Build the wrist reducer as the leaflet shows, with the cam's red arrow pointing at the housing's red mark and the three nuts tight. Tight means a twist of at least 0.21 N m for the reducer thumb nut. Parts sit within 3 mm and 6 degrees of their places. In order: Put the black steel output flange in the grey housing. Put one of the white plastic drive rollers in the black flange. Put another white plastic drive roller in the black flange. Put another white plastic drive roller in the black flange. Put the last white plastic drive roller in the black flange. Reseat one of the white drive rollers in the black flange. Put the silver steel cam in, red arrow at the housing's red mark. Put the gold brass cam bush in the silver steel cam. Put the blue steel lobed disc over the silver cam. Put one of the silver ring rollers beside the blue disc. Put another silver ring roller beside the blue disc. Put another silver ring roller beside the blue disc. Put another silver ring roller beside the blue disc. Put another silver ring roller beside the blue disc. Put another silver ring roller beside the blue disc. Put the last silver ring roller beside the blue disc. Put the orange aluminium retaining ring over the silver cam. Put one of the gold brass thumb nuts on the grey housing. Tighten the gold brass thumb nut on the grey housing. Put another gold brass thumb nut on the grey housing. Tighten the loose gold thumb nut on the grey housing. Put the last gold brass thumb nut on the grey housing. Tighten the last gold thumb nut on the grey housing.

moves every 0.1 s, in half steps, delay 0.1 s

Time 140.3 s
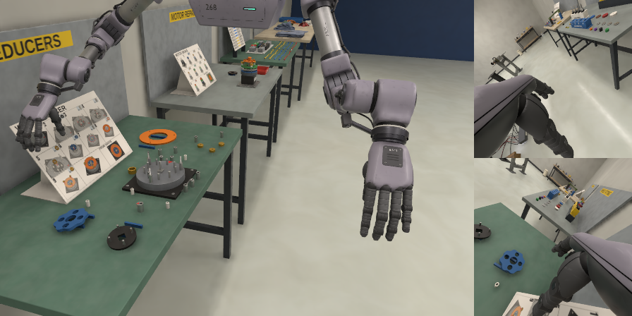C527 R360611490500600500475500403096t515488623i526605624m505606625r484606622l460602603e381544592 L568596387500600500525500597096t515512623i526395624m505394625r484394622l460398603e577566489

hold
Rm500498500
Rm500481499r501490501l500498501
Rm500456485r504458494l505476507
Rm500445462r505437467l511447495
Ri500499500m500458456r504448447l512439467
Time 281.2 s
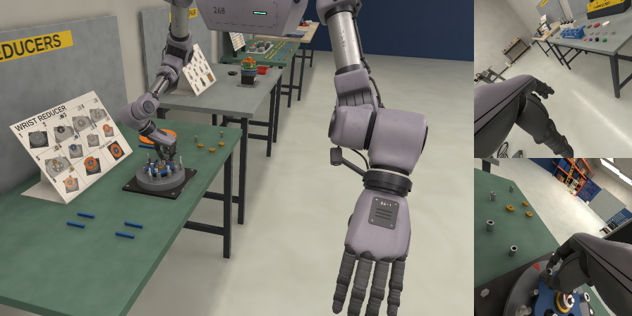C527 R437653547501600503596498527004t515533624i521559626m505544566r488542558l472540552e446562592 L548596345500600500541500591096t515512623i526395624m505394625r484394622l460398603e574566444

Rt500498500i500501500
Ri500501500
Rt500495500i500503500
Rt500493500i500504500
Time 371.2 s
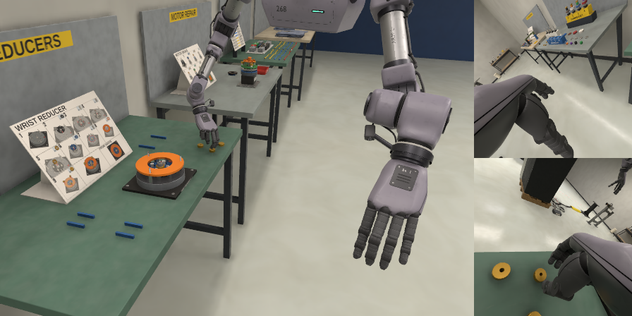C527 R475660597500600500558500418035t515521624i523571625m505571625r489540566l473537560e488543645 L565596370500600500556500583096t515512623i526395624m505394625r484394622l460398603e608566463

R512524511t500501500i500501500
R512534509
R505534503
R501526502
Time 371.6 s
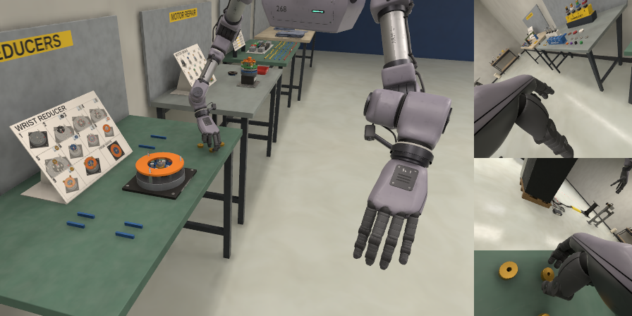C527 R477666598500600500558500418035t515522624i523572625m505571625r489540566l473537560e492548642 L565596370500600500556500583096t515512623i526395624m505394625r484394622l460398603e608566463

R500512500
hold
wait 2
Rt500503500i500496500m500497500
Rt500504500i500495500m500495500
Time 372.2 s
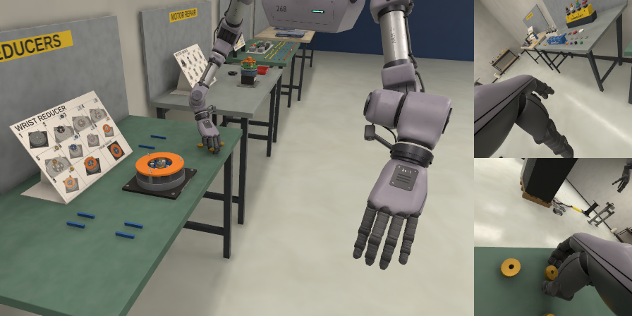C527 R477668598500600500558500418035t515522624i523572625m505571625r489540566l473537560e492550641 L565596370500600500556500583096t515512623i526395624m505394625r484394622l460398603e608566463

Ri500495500
Rt500504500i499495500m500495500
Ri500495500m500495500
Rt500503500i499495500m500495500
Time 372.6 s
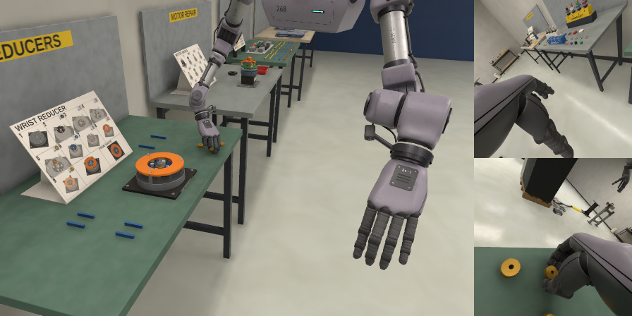C527 R477668598500600500558500418026t515526624i522567625m505566625r489540566l473537560e492550641 L565596370500600500556500583096t515512623i526395624m505394625r484394622l460398603e608566463

Rt500499500i499494500m500499500
Rt500501500i500499500m500499500
Rt500505499i500498499m500497499l500500499
Rt501511498i500497498m500495498r500500497l500500497
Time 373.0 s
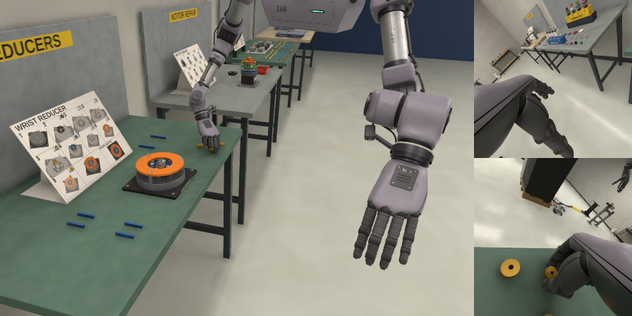C527 R477668598500600500558500418023t515526624i522563626m505564626r489540566l473537560e492550641 L565596370500600500556500583096t515512623i526395624m505394625r484394622l460398603e608566463

R497490495502496500500t501509498
R492472484502492500500t501509498i500495499m500495498r500500497l500500497
R483458463500486500500r500500497l500500498
R474452440500478500500l500500498
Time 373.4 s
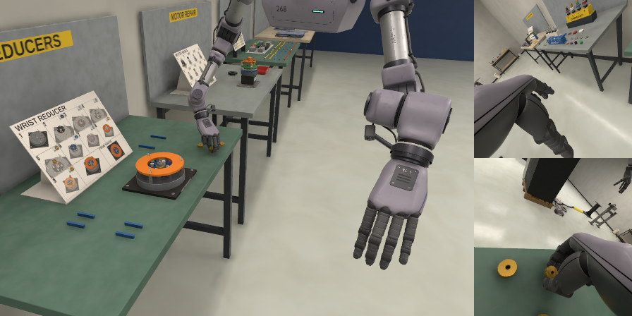C527 R476664596500600501561501421020t515528624i522563625m505563625r489540562l473537557e490547642 L565596370500600500556500583096t515512623i526395624m505394625r484394622l460398603e608566463

R466452421500472500500r500500497l500500498
R464454415500468500500t500507499i500496499m500496499r500501497l500500498
R464458415500468498500t500508498l500501498
R464462415500468498500t500509498m500495498r500501498l500501498
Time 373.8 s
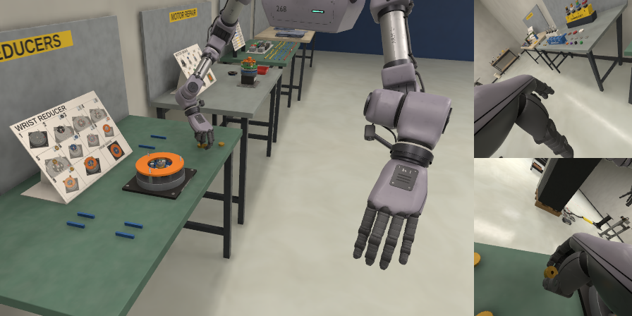C527 R468653579500600500577501436020t515527624i522562626m505563626r488541559l473537554e484551637 L565596370500600500556500583096t515512623i526395624m505394625r484394622l460398603e608566463

R462462412500468500500t501509498r500501498l500501498
R462464412500466500500
R464466413500466500500
R463468408500466500500r500501499l500501499
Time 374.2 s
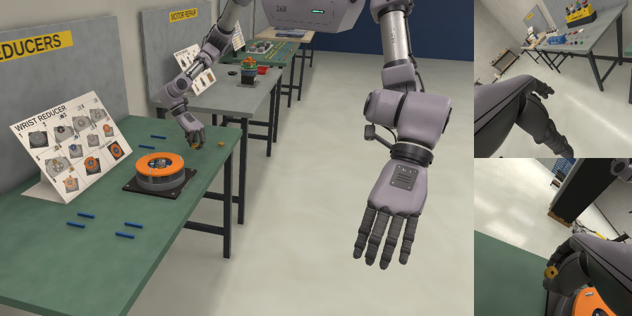C527 R460645560500600500590500457020t515528624i522562626m505563625r488542556l473539552e481563621 L565596370500600500556500583096t515512623i526395624m505394625r484394622l460398603e608566463

R464474413500468500500
R465480419500470500500
R472492437500478500500
R484508463500486500500
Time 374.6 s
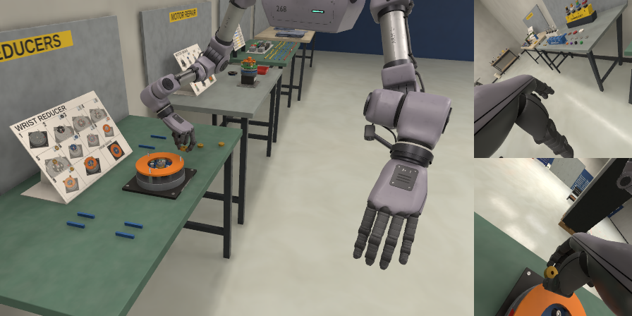C527 R453640544500600500597500477020t515528624i522562626m505563625r488543556l472539551e480572604 L565596370500600500556500583096t515512623i526395624m505394625r484394622l460398603e608566463

R496514484
R501508496502498500500
hold
hold
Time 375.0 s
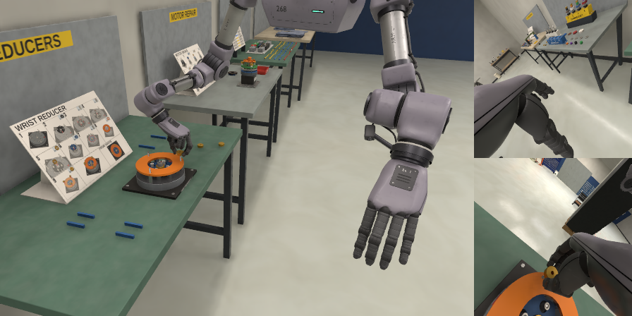C527 R451642539500600501599500484020t515528624i522562626m505563625r488543556l472539551e480575594 L565596370500600500556500583096t515512623i526395624m505394625r484394622l460398603e608566463

hold
R501502502
R501508502
R500512500
R499516498498500500500
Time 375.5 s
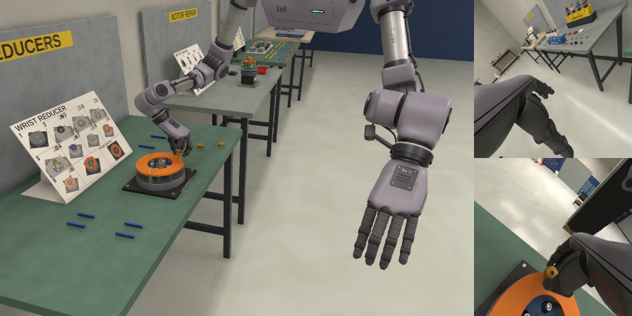C527 R451644539500600501599500484020t515528624i522562626m505563625r488543556l472539551e480575594 L565596370500600500556500583096t515512623i526395624m505394625r484394622l460398603e608566463

R498518500
R498516500
R498510500
R498504500
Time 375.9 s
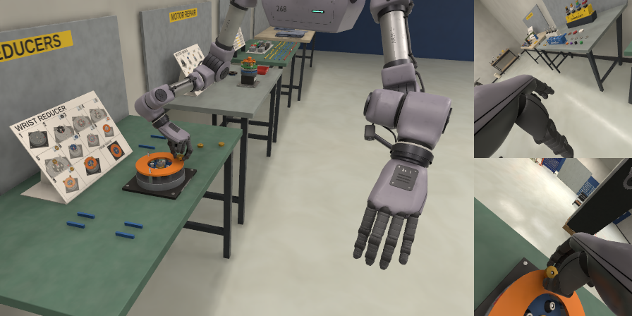C527 R451647539500600500599500484020t515528624i522563626m505563625r488543556l472539551e481575593 L565596370500600500556500583096t515512623i526395624m505394625r484394622l460398603e608566463

hold
hold
R498500500500524500500
R498502500500550500500
R498502500500574500500
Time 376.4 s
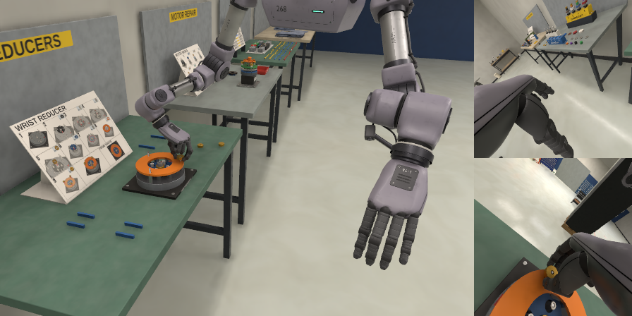C527 R451647539500600500597500477020t516528624i522563626m505563625r488543556l472539551e481575594 L565596370500600500556500583096t515512623i526395624m505394625r484394622l460398603e608566463

R500500500500592502500
R500500500500602502500
R500502500498604500500
R500502500498602500500
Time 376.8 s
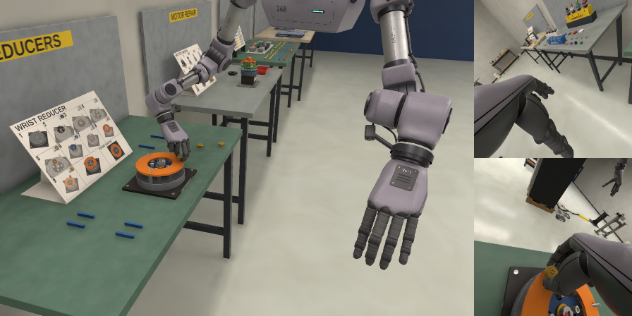C527 R451647539500600501564501423020t515528624i522563626m505564625r488543556l472539551e483570611 L565596370500600500556500583096t515512623i526395624m505394625r484394622l460398603e608566463

R500502500500604502500
R500502500500600502500
R500502500500602502500
R500502500500604502500
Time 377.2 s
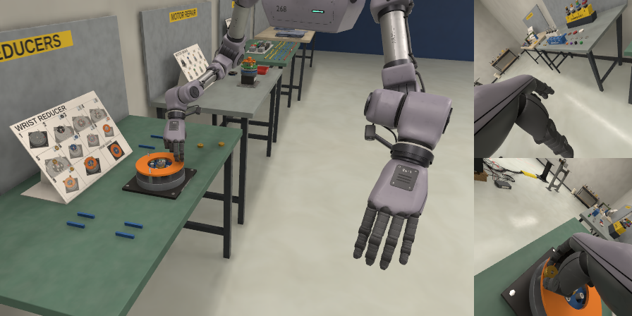C527 R451647539501600501494501400020t516528624i522563626m505563625r488543556l472539551e498568620 L565596370500600500556500583096t515512623i526395624m505394625r484394622l460398603e608566463

R500500500499602504500
R502502500501600504500
R502502500501602502500
R500502500501602502500
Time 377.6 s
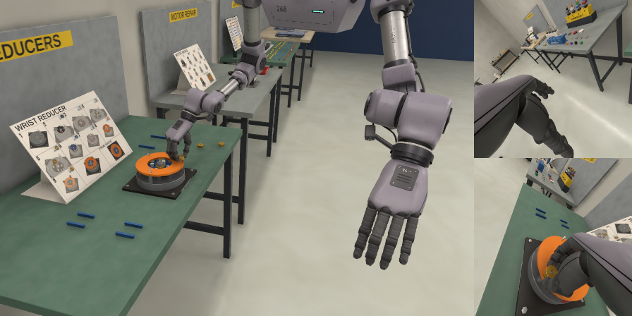C527 R451647538501600500420501440020t515528624i522563626m505564625r488543556l472539551e524574608 L565596370500600500556500583096t515512623i526395624m505394625r484394622l460398603e608566463

R500502500501602502500
R502500500502604500500
R500502500502604500500
R500502500502604500500
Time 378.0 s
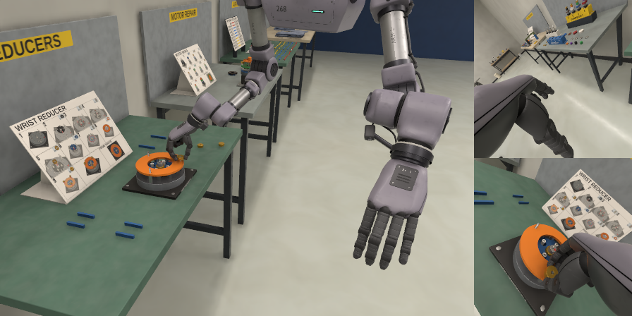C527 R451647538501600499401501511020t515528624i522563626m505564625r488543556l472539551e529578591 L565596370500600500556500583096t515512623i526395624m505394625r484394622l460398603e608566463

R502500500502604500500
R502500500502602500500
R502500500502604500500
R500500500502604499500
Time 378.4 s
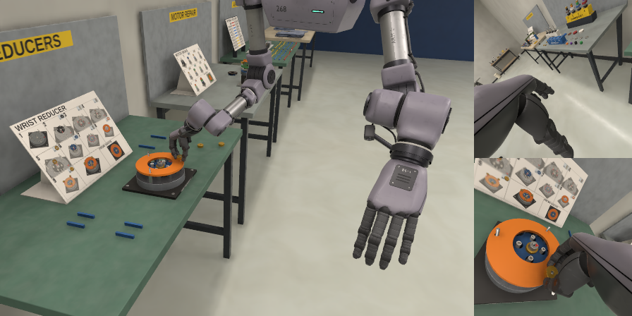C527 R451647539500600499429500571020t515528624i522563626m505564625r488543556l472539551e524580579 L565596370500600500556500583096t515512623i526395624m505394625r484394622l460398603e608566463

R500500500502600499500
R502500499500582498500
R500500498500562498500
R500500498500534498500
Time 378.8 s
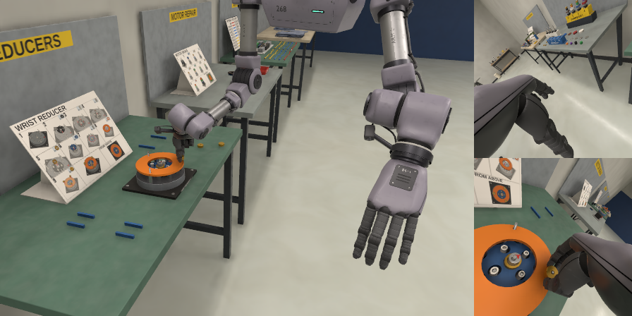C527 R451647539499600500497500600020t515528624i522563626m505564625r488543556l472539551e508581567 L565596370500600500556500583096t515512623i526395624m505394625r484394622l460398603e608566463

hold
R502500499500502498500
hold
Rt500506499i500496499m500496499l500501500
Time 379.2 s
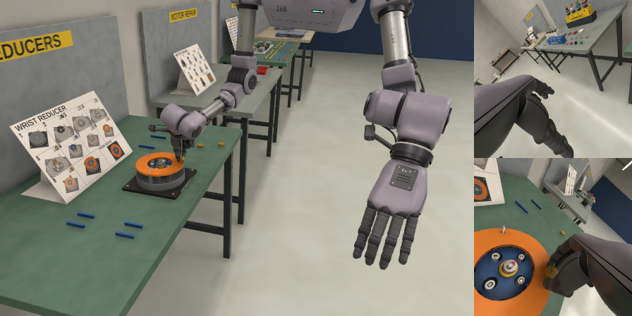C527 R451647539500600500507500600020t515528624i522563626m505564625r488543556l472539551e507581567 L565596370500600500556500583096t515512623i526395624m505394625r484394622l460398603e608566463

Rt500502500i500499500m500499500
R500500498500494500500t500499500i500501500m500501500l500499500
R500500498500480500500l500499500
R502502499500462500500t500499500i500501500m500501500
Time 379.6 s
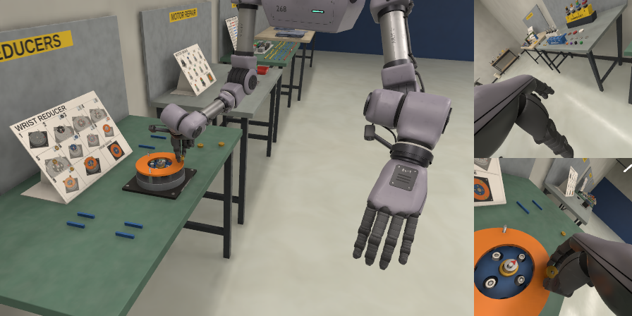C527 R451647539500600500503500600023t515527625i522564626m505565626r488543556l472539551e507581567 L565596370500600500556500583096t515512623i526395624m505394625r484394622l460398603e608566463

R502502499500434500500t500499500
R502500499500408500500t500497500i500503500m500503500
R502500500500396500500t500496499i500504499m500504499
R500500500500392500500t500497500
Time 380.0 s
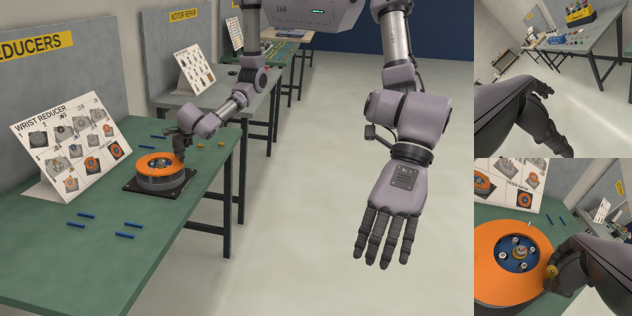C527 R451647538501600500442500581028t515525624i522568626m505568626r488543556l472539551e521581575 L565596370500600500556500583096t515512623i526395624m505394625r484394622l460398603e608566463

R500500500498394501500t500499500m500502500r500499502l500500501
R502500500498394501500t500501500i500501500r500499505l500499504
R501500502498396501500t500501500r500499505l500499505
R501500502498392501500m500499500r500499505l500499505
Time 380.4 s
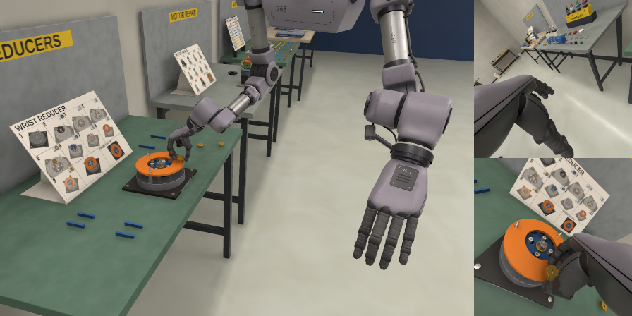C527 R451647538501600501401501515031t515524624i523570625m505570626r488542560l473538555e529578592 L565596370500600500556500583096t515512623i526395624m505394625r484394622l460398603e608566463

R501498502498394501500r500499505l500499504
R501498502498394500500r500499505l500499503
R500498502498394500500l500500502
R498498501498392500500
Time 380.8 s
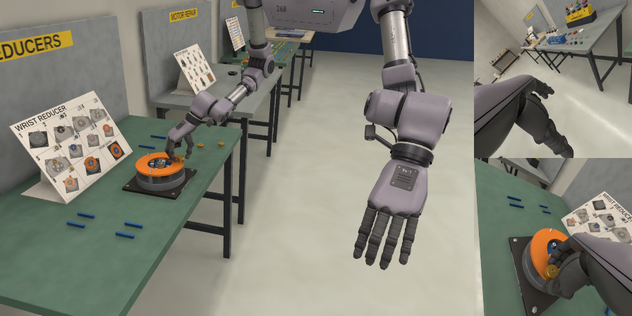C527 R452647539500600502420501440030t515524624i523570625m505569626r489540566l473537559e523574609 L565596370500600500556500583096t515512623i526395624m505394625r484394622l460398603e608566463

R498498501498394500500
R500498502497396497500
R500498502499394498500
R498498500499392498500
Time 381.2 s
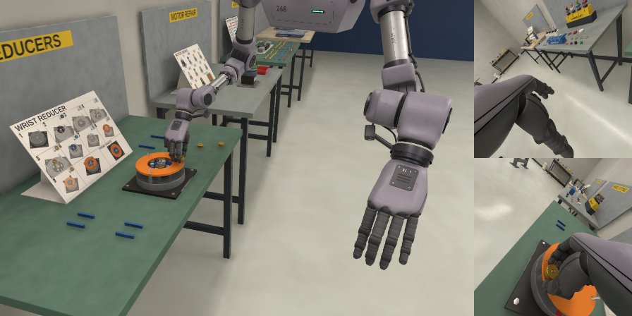C527 R451648539499600501487501401030t515524624i523570625m505569626r489540566l473538559e501569620 L565596370500600500556500583096t515512623i526395624m505394625r484394622l460398603e608566463

R498498500499392496500
R500498500499394496500
R498496500499394496500
R498498500501392496500
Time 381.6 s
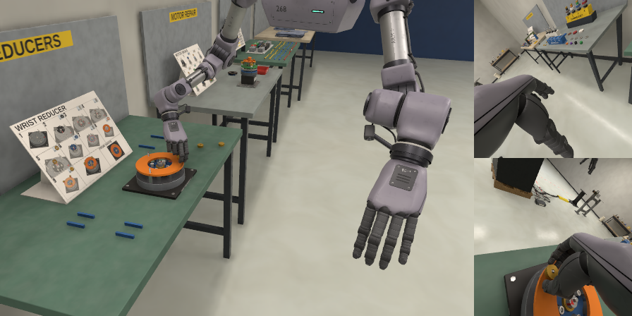C527 R451648539499600500553501415030t515524624i523570625m505569626r489540566l473538559e486568616 L565596370500600500556500583096t515512623i526395624m505394625r484394622l460398603e608566463

R498498500500392498500
R500498498501398496500
R500498498503414497500
R499498498502436499500
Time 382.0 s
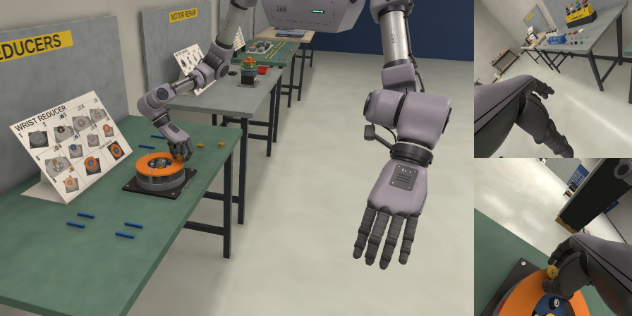C527 R451647539500600499599500484030t515524624i523570625m505569626r489540566l473538559e481575592 L565596370500600500556500583096t515512623i526395624m505394625r484394622l460398603e608566463

R500498502502464499500
hold
hold
hold
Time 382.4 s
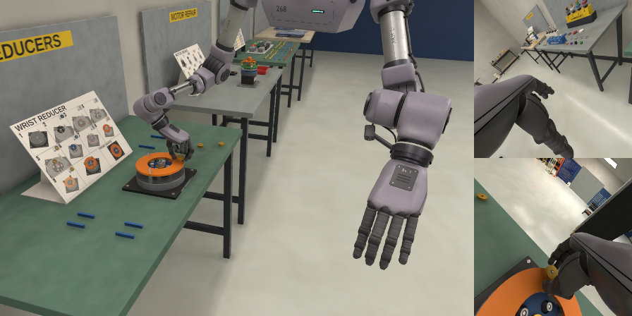C527 R451647539500600500600500499030t515524624i523570625m505569626r489540566l473538559e482576588 L565596370500600500556500583096t515512623i526395624m505394625r484394622l460398603e608566463

Rt500501500i500498500m500498500
R500502500500502500500t500505500i500495500m500495500
R500502500500506500500m500494500
R500500500500510500500t500504500i500495500m500494500
R500500500500526500500t500499500i500495500m500499500
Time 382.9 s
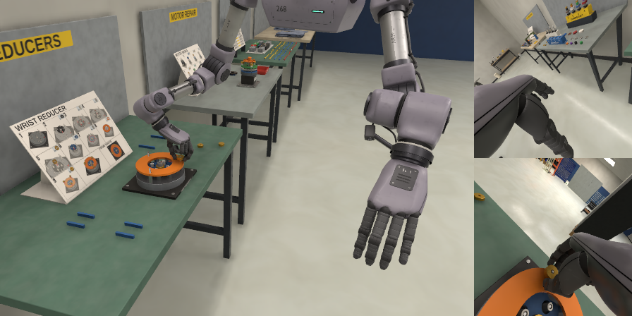C527 R451647539500600500600500496023t515527624i522565625m505565626r489540566l473538559e482576588 L565596370500600500556500583096t515512623i526395624m505394625r484394622l460398603e608566463

R500500500500546500500t500501500i500499500m500498499
R500500500500572502500t501506498i500499499m500496498r500500499
R498500500500592502500t501510498i500497499m500494498r500500497l500500497
R500500502500604500500i500495499
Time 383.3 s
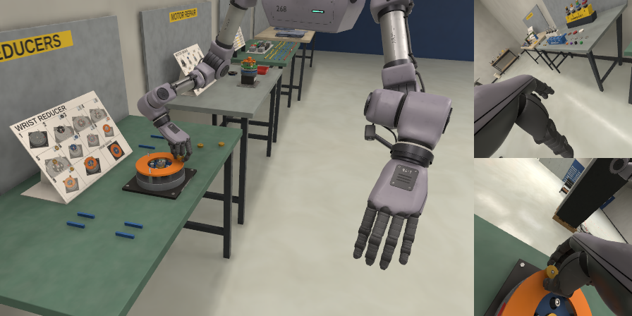C527 R451648539500600501590501455022t515528624i522565625m505564626r489540565l473538559e481574598 L565596370500600500556500583096t515512623i526395624m505394625r484394622l460398603e608566463

R500498500498606500500r500500497
R502500500498604501500t501507498i500494498r500500497l500500498
R502500500498606501500l500500498
R502500500498606501500t502507498r500500497l500500498
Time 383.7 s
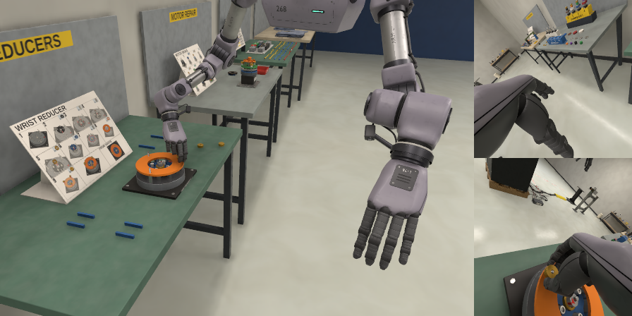C527 R451648539501600501522501403021t514528624i522564625m505564626r489540561l473538555e490568619 L565596370500600500556500583096t515512623i526395624m505394625r484394622l460398603e608566463

R500500500500604502500
R500500500500604502500r500501497l500501498
R502498500500606502500
R502498499501606502500
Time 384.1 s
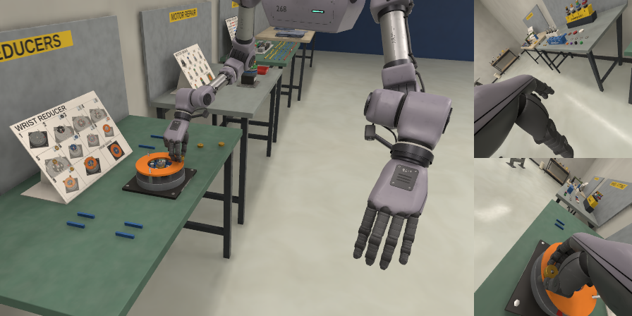C527 R451647539502600500447501415021t515529624i522565625m505563626r488541558l473539553e513571617 L565596370500600500556500583096t515512623i526395624m505394625r484394622l460398603e608566463

R502500499501604502500r500501498l500501498
R502500499501606504500
R500500498501606502500
R500500498501606502500
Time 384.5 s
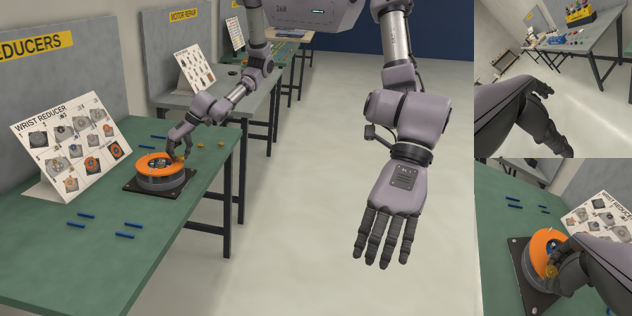C527 R451648539501600500402501478020t514529624i522565625m505563626r488542556l472539551e528576602 L565596370500600500556500583096t515512623i526395624m505394625r484394622l460398603e608566463

R500498498501606502500
R501498496502608500500
R499500498502606500500
R499498498502604500500
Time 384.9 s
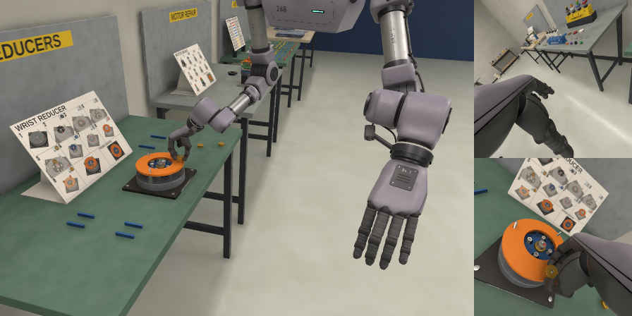C527 R451648539500600499415501553020t514528624i522564625m505563625r488542556l472539551e527580584 L565596370500600500556500583096t515512623i526395624m505394625r484394622l460398603e608566463

R499498498502606500500
R499498498502606499500
R499498498502604499500
R499498498502584499500
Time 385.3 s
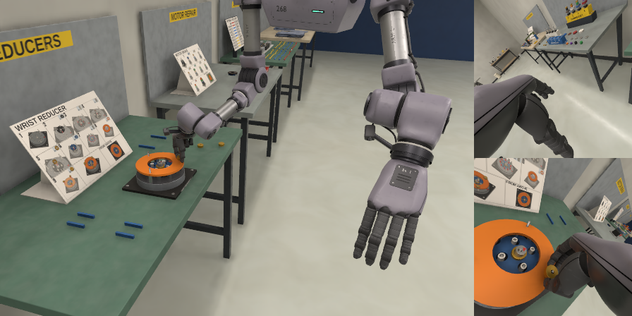C527 R451648539499600499477501597020t514528624i522564625m505563625r488542556l472539551e514581570 L565596370500600500556500583096t515512623i526395624m505394625r484394622l460398603e608566463

R499496498502566499500
R499498498502534499500
R499498498500512498500
hold
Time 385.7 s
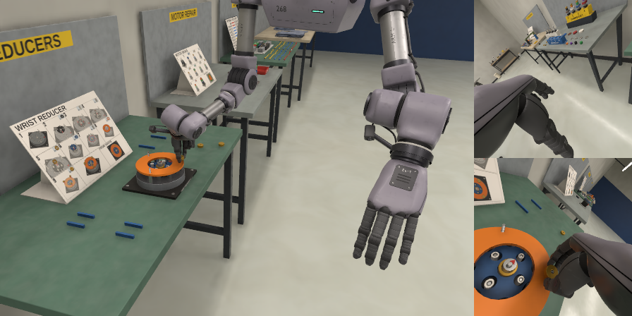C527 R451648539500600500507500600020t514528624i522564625m505563626r488542556l472539551e507581567 L565596370500600500556500583096t515512623i526395624m505394625r484394622l460398603e608566463

hold
Rt502506499i500496499m500497498r500501500l500501500
Rr500500501
Rt501503500i500498500m500498500
R498498500500498500500t499500500i500499500m500500501r500499500l500499500
R498498500500488500500t500499500i500500499r500500499
R498500500500472500500i500500499m500500499
